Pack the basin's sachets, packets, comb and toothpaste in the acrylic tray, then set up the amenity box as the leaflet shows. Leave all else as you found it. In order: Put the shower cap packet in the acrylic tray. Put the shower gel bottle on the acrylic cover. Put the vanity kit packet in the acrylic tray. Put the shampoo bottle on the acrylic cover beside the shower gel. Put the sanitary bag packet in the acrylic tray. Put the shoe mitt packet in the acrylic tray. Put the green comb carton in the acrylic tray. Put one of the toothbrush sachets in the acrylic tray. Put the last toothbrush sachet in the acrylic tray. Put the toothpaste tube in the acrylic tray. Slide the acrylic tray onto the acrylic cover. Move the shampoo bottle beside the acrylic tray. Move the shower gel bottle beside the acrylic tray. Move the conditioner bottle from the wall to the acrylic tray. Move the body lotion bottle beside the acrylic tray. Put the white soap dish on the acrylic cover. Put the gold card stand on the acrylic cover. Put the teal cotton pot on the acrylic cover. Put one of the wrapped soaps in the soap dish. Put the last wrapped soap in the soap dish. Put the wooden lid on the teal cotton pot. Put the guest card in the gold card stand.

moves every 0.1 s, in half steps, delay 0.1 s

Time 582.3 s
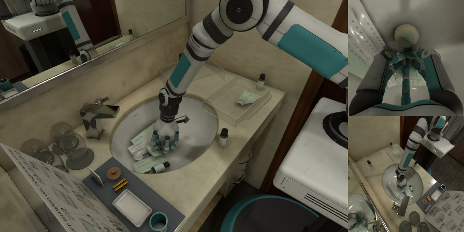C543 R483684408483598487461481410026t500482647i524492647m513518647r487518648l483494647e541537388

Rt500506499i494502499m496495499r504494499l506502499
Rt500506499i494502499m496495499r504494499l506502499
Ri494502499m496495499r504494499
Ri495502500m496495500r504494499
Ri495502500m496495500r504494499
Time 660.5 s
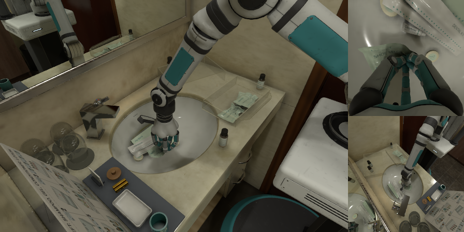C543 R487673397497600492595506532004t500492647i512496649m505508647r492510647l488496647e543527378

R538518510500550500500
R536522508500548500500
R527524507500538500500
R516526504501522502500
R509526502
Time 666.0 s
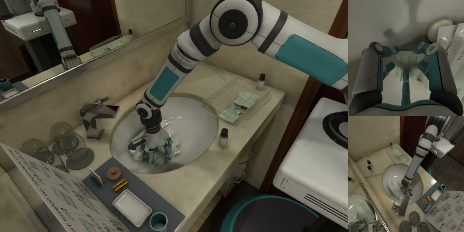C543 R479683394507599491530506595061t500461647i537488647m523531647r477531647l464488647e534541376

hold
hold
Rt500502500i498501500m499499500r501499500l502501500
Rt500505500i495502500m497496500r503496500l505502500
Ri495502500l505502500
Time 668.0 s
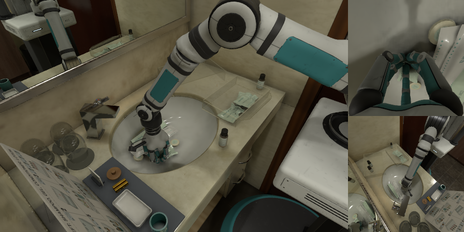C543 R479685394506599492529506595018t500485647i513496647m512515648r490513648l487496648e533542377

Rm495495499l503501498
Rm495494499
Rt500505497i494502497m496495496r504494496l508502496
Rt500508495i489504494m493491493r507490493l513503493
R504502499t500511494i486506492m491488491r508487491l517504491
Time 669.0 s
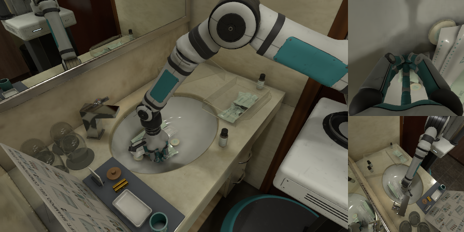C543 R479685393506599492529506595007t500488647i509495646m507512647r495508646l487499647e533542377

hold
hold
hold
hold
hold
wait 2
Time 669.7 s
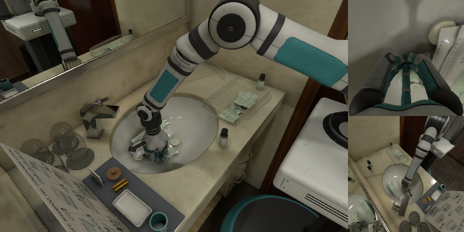C543 R479685393506599492529506595007t500488647i509495646m507512647r495508646l487499647e533542377

hold
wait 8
R504484501
R504466501
R507452502
R512450505
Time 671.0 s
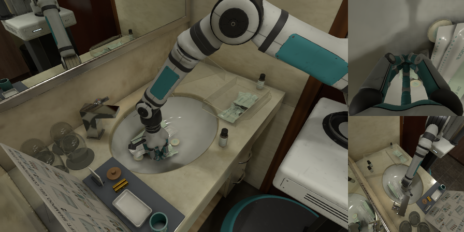C543 R479681393506599492529506595007t500488647i509495646m507512646r495508646l488500647e534540376

R514456506
R512466507
R509480503
hold
hold
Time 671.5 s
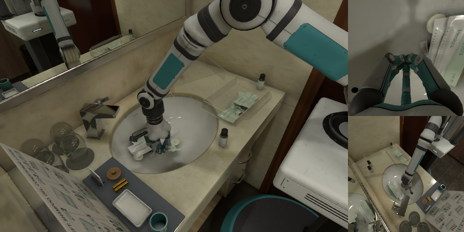C543 R482673395506599492529506595007t500488647i509495647m507512646r495508646l488500647e539532376

hold
Rm494489493
hold
hold
hold
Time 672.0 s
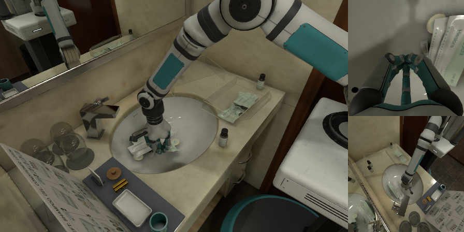C543 R482673395506599492529506595007t500488647i509495647m507512646r495508646l488500647e539532376

hold
hold
hold
hold
hold
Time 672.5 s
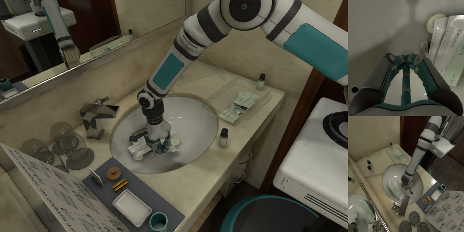C543 R482673395506599492529506595007t500488647i509495647m507512646r495508646l488500647e538532376

hold
hold
hold
hold
hold
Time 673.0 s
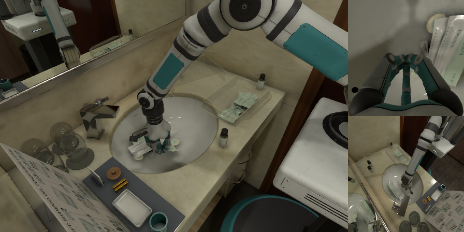C543 R482673395506599492529506595007t500488647i509495646m508512646r496508646l488500647e538532376

hold
hold
R502474499
R502444501
R509412503501498498500
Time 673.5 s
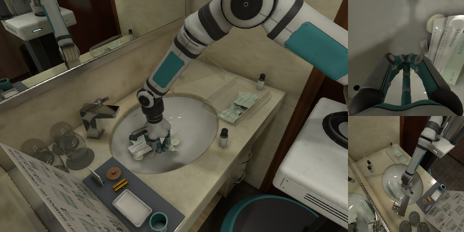C543 R481669395506599492529506595008t500488647i509495646m508512647r496508646l488500647e539531376

R519392507
R533378511503496497500
R549374519503496495500
R570384525503496495500
R586400531501496496500
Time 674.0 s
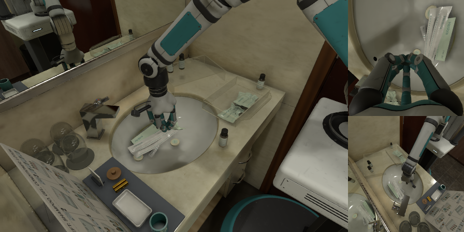C543 R490640398509599494527503596008t500488647i509495646m508512647r496508646l488500647e553512372

R605428538501498496500
R619454544502498493500
R629474547502496493500
R631486549503496495500
R631490549503496495500
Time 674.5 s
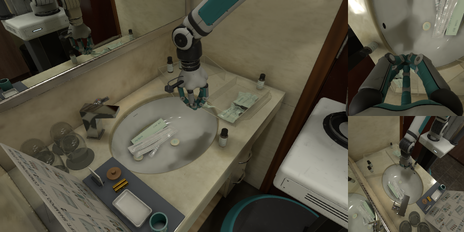C543 R519625408512599496524501597007t500488647i509495646m508512646r496508646l489500647e574497369

R631492549502496493500
R631498547
R622508545503496495500
R586536531503496495500
R544562516
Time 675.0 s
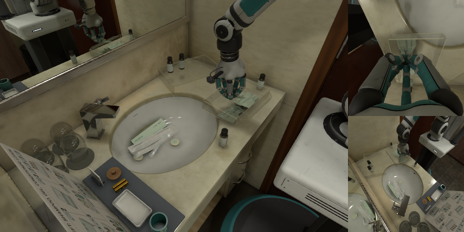C543 R552626420516599498521499598007t500488647i509495646m508512646r496508646l488500647e590492369

R516566506501498496500
R505554503
R502542499502500499500
R502536499
R502520499
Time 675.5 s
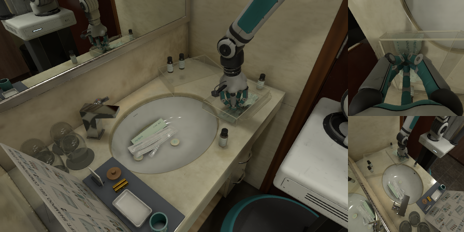C543 R555642422518598498520498598007t500488647i509495646m508512646r496508646l488500647e583497378

hold
hold
hold
hold
Rt500509495i491505493m494490494r504492494l513500493
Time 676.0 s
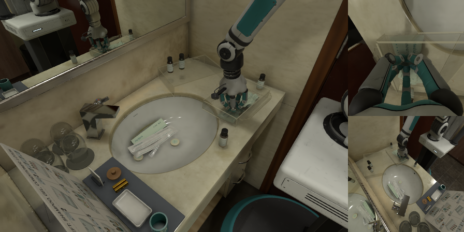C543 R555642422518598499520498598008t500487647i509495646m508512646r496508646l488500647e583497379

Rt500500497i501502497m499498497r498500498l502497497
Rt500488500i514498500m506508500r490511501l489493500
Rt500486500i518496501m509512500r487515501l484491500
Rt500485501i519495502m509512501r488515502l484493501
Rt500492500i510497501r493508501
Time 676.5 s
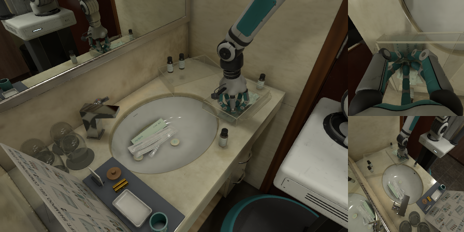C543 R555642422518598499520498598031t500476647i521493646m514519646r487518646l478493646e583497379

Rm502503500r498503500l496499500
Rt500500499
Rt500501500m499499500l501500500
hold
hold
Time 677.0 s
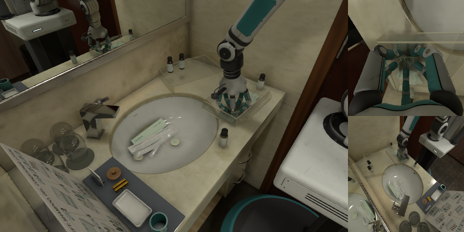C543 R555642422518598499520498598042t500471647i528491647m517524646r483523646l472491646e583497379

hold
hold
hold
R502494499
R502486499
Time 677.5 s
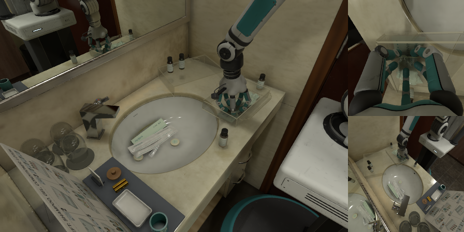C543 R555642422518598499520498598041t500471647i528491647m517523647r483523646l472491647e583497379

R502474499
R502466499
R502462499
R502462499
R502470499
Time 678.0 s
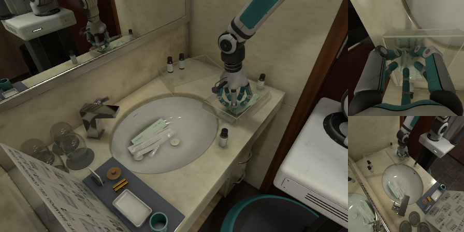C543 R555634422518598499520497598041t500471647i528491647m517523647r483523646l472491647e587494374

R502484499
hold
hold
hold
hold
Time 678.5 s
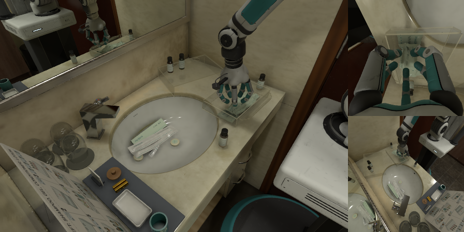C543 R555632422518598499520498598041t500471647i528491647m517523647r483523646l472491647e588493372

hold
hold
hold
hold
hold
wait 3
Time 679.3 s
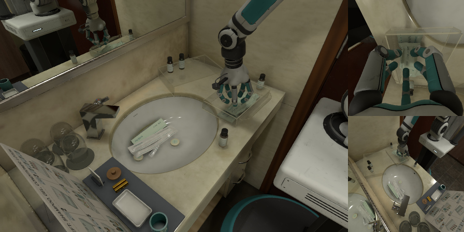C543 R555632422518598499520498598041t500471647i528491647m517523647r483523646l472491647e588493372

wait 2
Rt500494502i508498503m504505502r496505502l491497503
Rt500476506i527491506m514520506r486519506l473491506
Rt500457504i562480497m525535504r473536504l437480497
Rt500449498i567478486m528538499r470541499l433478487
Ri551484482m523532495r477532495l450484482
Rt500479495m514519495l475492485
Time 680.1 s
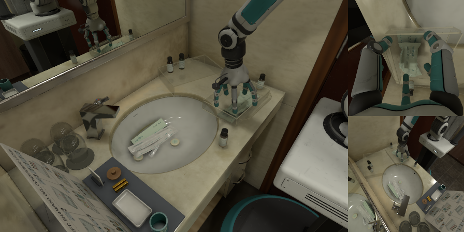C543 R555632422518598499520498598134t500423651i590471645m543559651r456561651l409470645e588493372

Rt500491497i513496491l488496491
Ri510497492l490497492
R502496499t500503499m500500499l493498494
R504480499505498503500t500508500m498497499r502497499
R502458499510494505500t500511500m496494499r504494499
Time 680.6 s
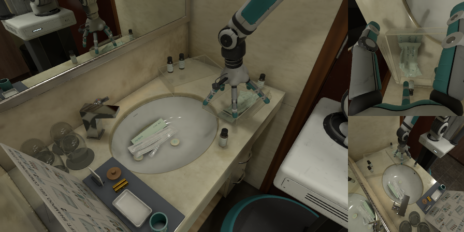C543 R555631422518598499520497598158t500412647i612464630m552571647r448572647l389464630e589493371

R481444499517482509500t500511500m495493500r506492500
R452442500525470514500t500509500m494492500r506492500
R415466502526460511500t500507500m494492500r506492500
R388496504523454508500t500505500m493491500r506491500
R375516508519454507500t500504500m493491500r506491500
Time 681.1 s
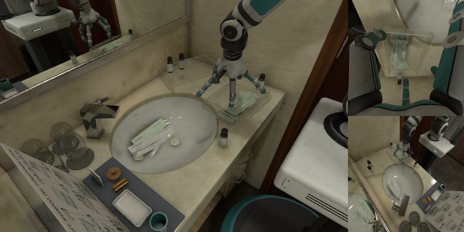C543 R545620422508598518501481598134t500426647i613464629m545561647r456561647l388463629e595489361

R373522508517456509500t500505500m493491500r507491500
R373522508518458511500t500506500m493491500r507491500
R375520506517460514500t500507500m493491500r507491500
R377528507514462513500t500508500m493490500r507491500
R381540508512464511500t500508500m493490500r507491500
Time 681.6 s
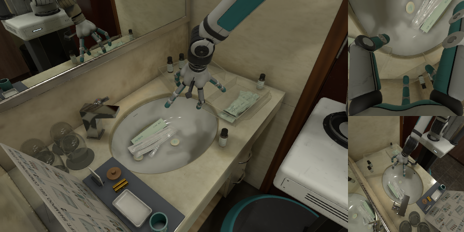C543 R507626425488593535463463585103t500436647i613464629m533546647r466546647l388463629e575497368

R394562508509466510500t500508500m493490500r507490500
R411584508504468507500t500508500m493490500r507490500
R431604506501470504500t500509500m497496500r504494500
R447616505501472502500t500510500m497496500r503496500
R462612505499476502500t500511500m498497500r502497500
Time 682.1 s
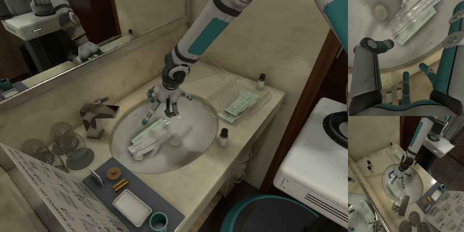C543 R482647427473590534442457569074t500449647i613464629m525534647r475534647l388463629e554514377

R470600505499478502500t500511500
R478576504499484502500t500503499i499500500m498496499r503496499l501500501
R487552504t500501500i500499500m500499500r501499500l499500500
R493526504499498502500t500501500
Rt500505499i500500501m498498499r501498499l501500501
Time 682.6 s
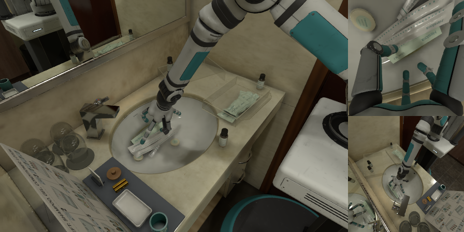C543 R474668427468590529433457561062t500458647i613463629m523531646r478531647l387463629e544527382

R502500501t500501500i500501500m500501500r499500500l501500500
Rt500501500m500501500
Ri501500499l498499498
Rr500501500l496499496
Rl496499496
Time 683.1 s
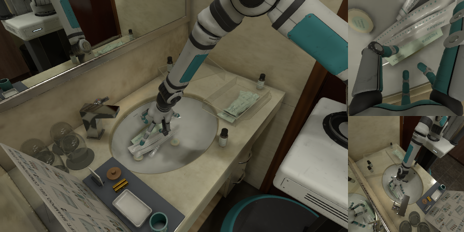C543 R474669427468590529433457560061t500461646i613464629m522531646r477531647l390464632e544528383

hold
Rl497499497
R494506508
R482516518
R474530524502500499500
R474538526
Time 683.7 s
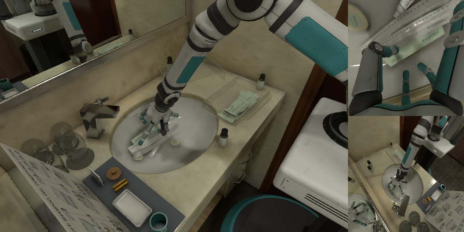C543 R471672430468590529433457560061t500461646i613464629m522531646r478531647l388464630e543530384

R487538514
R506534498501500502500
R508528493
R506524498
R499512502
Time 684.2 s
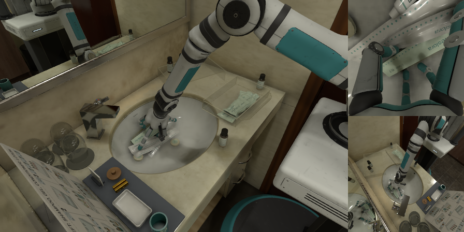C543 R469681431468590529433456560061t500461646i613464629m522531646r478531647l388464630e539539386

hold
hold
hold
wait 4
R502500499t500502500m499498500r501498500l499500499
R502502501t500505500m497495500r503495500
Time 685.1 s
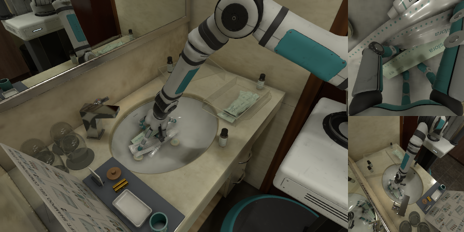C543 R469683432468590529433456560061t500462646i613464629m522531646r478531647l388464630e539541387

Rt500508500m495493500r505493500
Rt500510500m494491500r506491500
Rt500508500m493491500r507491500l498499498
R500498500t500504499i499500501m498497499r503496499
Rt500510496i495501504m495493496r505492496l501500501
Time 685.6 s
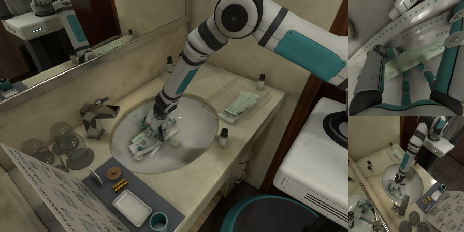C543 R469683432468590529433456560047t500468648i613464629m518525648r482525648l389464631e539541387

Rt500514495i494502505m493490495r507490495l505502504
Ri494502505l508502506
R502490499i494502505m494490496l506502505
R502476499i494502505l506502505
R506462498i494502504l506502504
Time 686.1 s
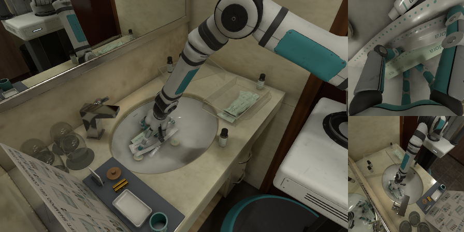C543 R469683432468590529433456560045t500469648i606466635m517525647r483525647l395466636e539541387

R511450495i494502504l506502504
R512446492i494502504l503501502
R514452490i493502504l505502503
R510468493
Ri493502504l503501502
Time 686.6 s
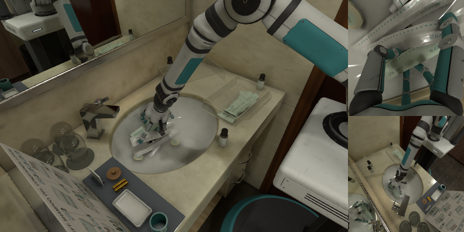C543 R471670430467590529433456560045t500469648i597468641m517526647r483525647l403469642e543530384

R504498499i494503503l503501501
hold
Ri495502503
Rl503501501
hold
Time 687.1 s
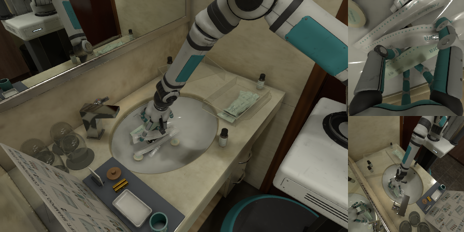C543 R471669430468590529433456560045t500469648i592469643m516526647r483525647l408470644e544529384

hold
hold
hold
hold
hold
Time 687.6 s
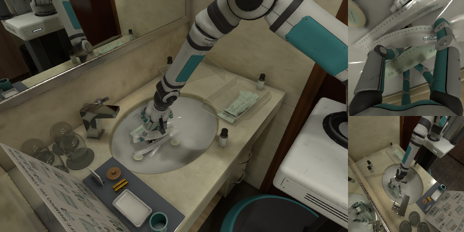C543 R471669430468590529433456560045t500469648i590469645m516526647r484525647l410471644e544529384

hold
hold
hold
hold
hold
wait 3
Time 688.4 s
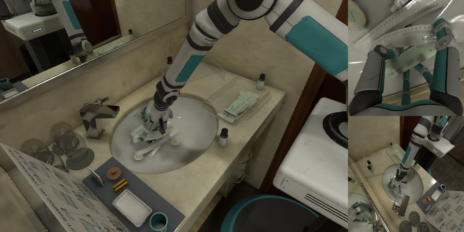C543 R471669430468590529433456560045t500469648i590470645m516526647r484525647l410471644e544529384

hold
hold
hold
hold
hold
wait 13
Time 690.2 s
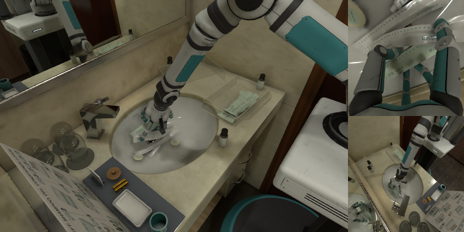C543 R471669430468590529433456560045t500469648i590470645m516526647r484525647l410471644e544529384

hold
hold
hold
hold
hold
hold
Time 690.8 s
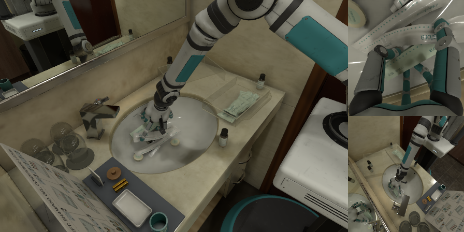C543 R471669430468590529433456560044t500469648i590470645m516526647r484525647l410471644e544529384

hold
hold
hold
hold
hold
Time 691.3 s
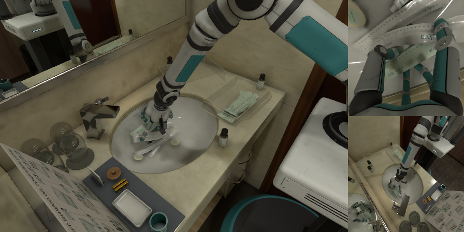C543 R471669430468590529433456560044t500469648i590470645m516526647r484525647l410471644e544529384

hold
hold
hold
hold
hold
